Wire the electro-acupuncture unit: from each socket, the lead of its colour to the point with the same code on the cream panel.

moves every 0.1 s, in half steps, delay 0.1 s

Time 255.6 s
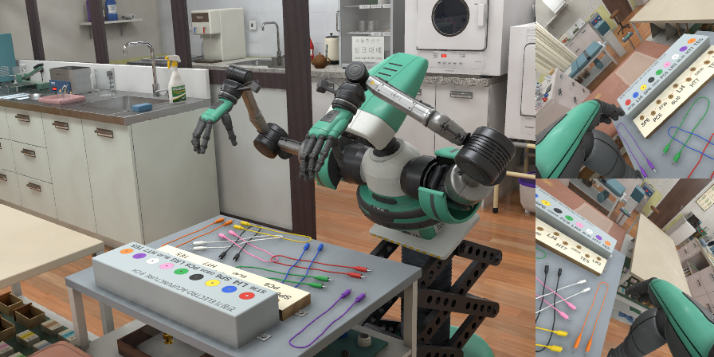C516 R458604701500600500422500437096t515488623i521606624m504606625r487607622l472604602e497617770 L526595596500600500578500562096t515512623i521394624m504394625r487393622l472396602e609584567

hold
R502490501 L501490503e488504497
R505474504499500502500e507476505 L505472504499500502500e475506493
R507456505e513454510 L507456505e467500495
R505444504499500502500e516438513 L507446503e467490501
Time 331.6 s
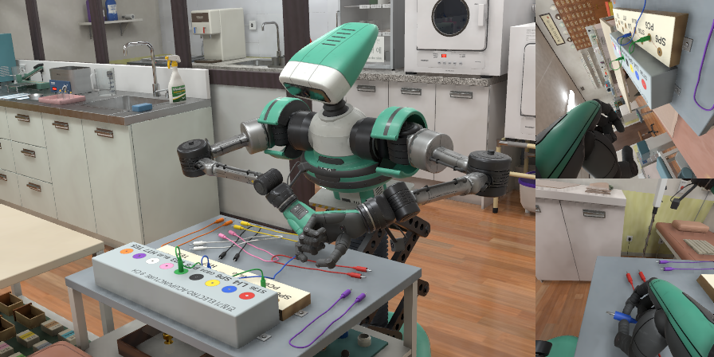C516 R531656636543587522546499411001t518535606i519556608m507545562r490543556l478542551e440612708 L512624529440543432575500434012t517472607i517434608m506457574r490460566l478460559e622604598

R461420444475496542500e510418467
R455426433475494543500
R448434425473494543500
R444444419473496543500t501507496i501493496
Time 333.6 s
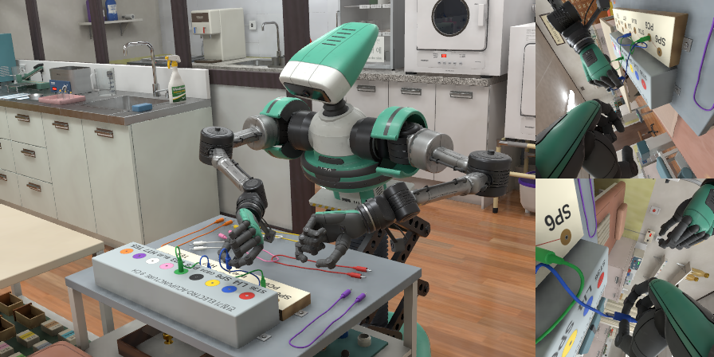C516 R472635555432541440563492423000t517535606i521555608m507545562r490543556l478542551e459599680 L512624529440543432575500434012t517472607i517434608m506457574r490460566l478460559e622604598

R500506500498498499500t502507497i499495497r500501499
R502504501
hold
hold
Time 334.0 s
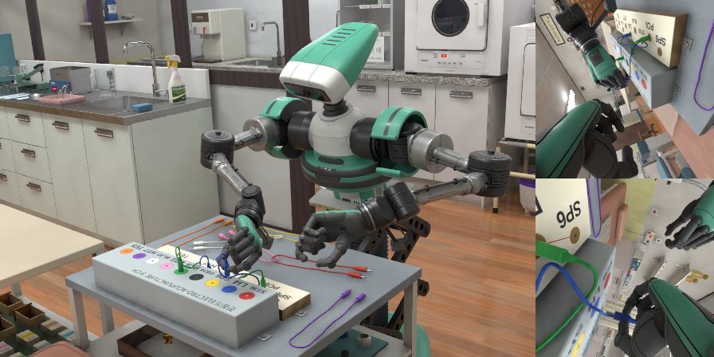C516 R471637554432540439564492424001t518535606i519556608m507545562r490543556l478542551e459601680 L512624529440542432575500434012t517472607i517434608m506457574r490460566l478460559e622604598

R502504501
R502508501501500503500
R503514499500500504500
R503516499500500504500
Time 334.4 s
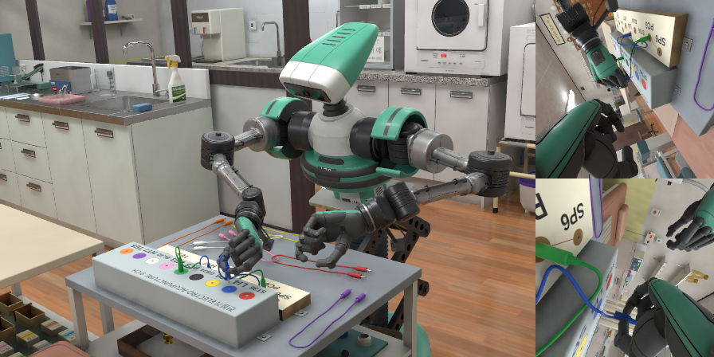C516 R471638554432540439564492424001t518535606i519556608m507545562r490543555l478542551e460602680 L512624529440543432575500434012t517472607i517434608m506457574r490460566l478460559e622604598

R502516501
R500514500
R500510500
R500506500
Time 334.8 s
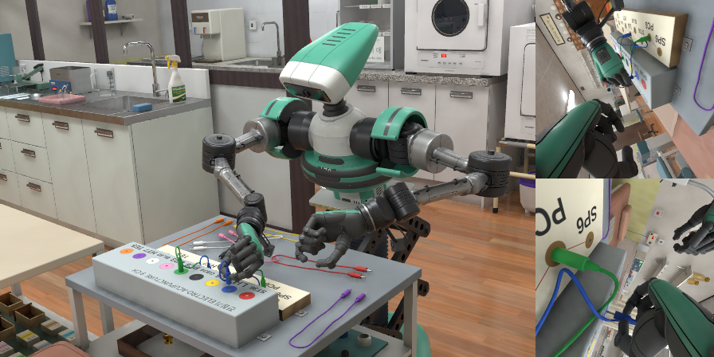C516 R471642554431539439564494424001t518535606i519556608m507545562r490543555l478542551e460604679 L512624529440543432575500434012t517472607i517434608m506457574r490460566l478460559e622604598

hold
hold
R500502500
hold
Rt502509495i501493496m500500501r500500501
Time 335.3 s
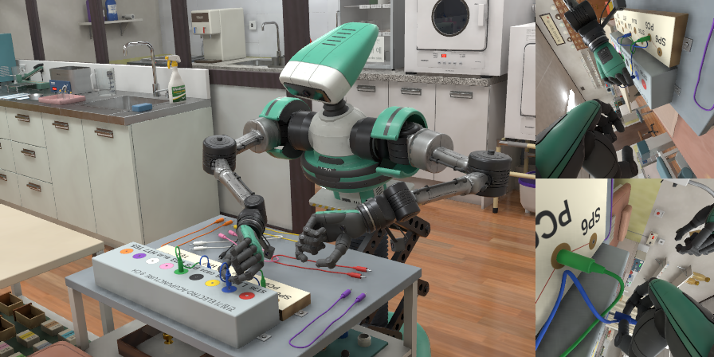C516 R471643554431539439564494424001t517535606i519556608m507545562r490543555l478542551e461605679 L512624529440542432575500434012t517472607i517434608m506457574r490460566l478460559e622604598

R499506502t503513492i503488493m500499501l500500501
R498510504t503518489i503485490
R498516504t503520488i504483489
R499520502t503521487i504481487
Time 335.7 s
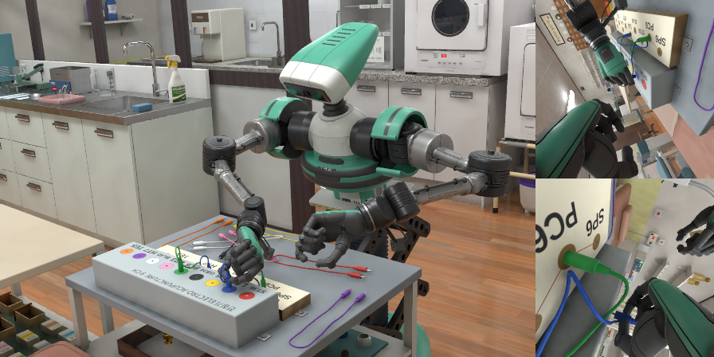C516 R471644554431539439564494424000t518536606i519556607m507545563r490543556l478542552e460606679 L512624529440543432575500434012t517472607i517434608m506457574r490460566l478460559e622604598

R497522503t504522486i505480486l500500499
R497524503t504522486r500500499
R497524503i505479485m500501499
R497524503
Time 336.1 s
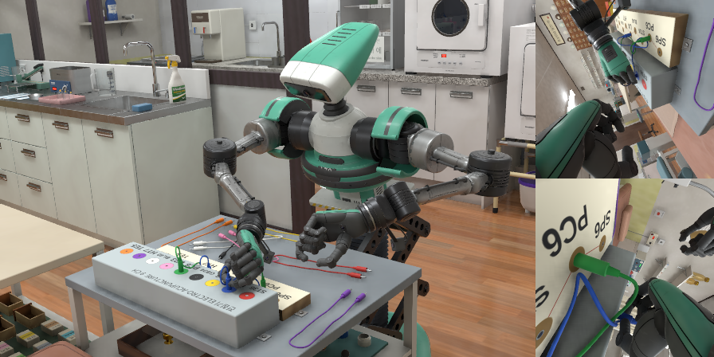C516 R471646554431538438564493424000t516537606i518557608m507545563r490543556l478542551e460608679 L512623529440542432575500434012t517472607i517434608m506457574r490460566l478460559e622604598

hold
R497516501
R499508502
R500500500
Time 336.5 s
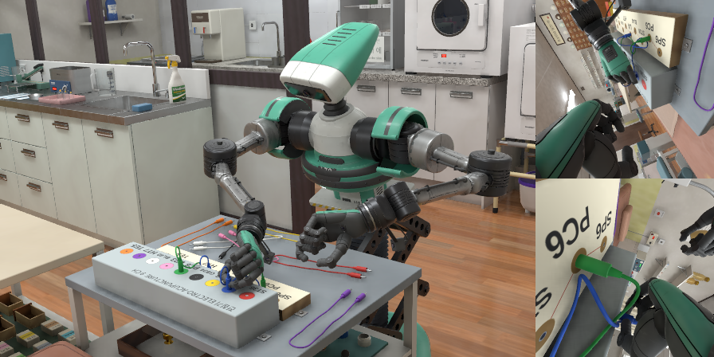C516 R471646554431539439564493424000t515537605i518557608m507546562r490543556l478542551e461608679 L512624529440542432575500434012t517472607i517434608m506457574r490460566l478460559e622604598

R500498500
hold
hold
hold
L497498497500506500500
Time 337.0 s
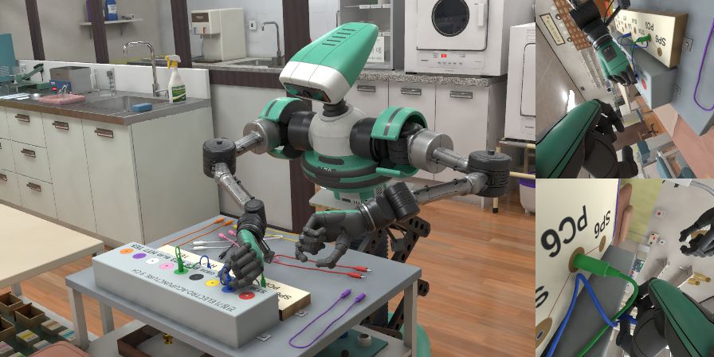C516 R471646554431539439564494424000t516537606i518556608m507546562r490543556l478542551e460607679 L512624529440542432575500434012t517472607i517434608m506457574r490460566l478460559e622604598

Rt504516490i504485489m500499503r500499502l501499501 L494500493500514500500
Rt502504497i501497496m500499506r500499503l501498505 L488500488500526500500
R501498503t501495501i499506499m500498509r500498508l500499506 L482500481500538500500
R506492507t501493502i499507500m500499506r500499505l501498507 L479496478500542500500
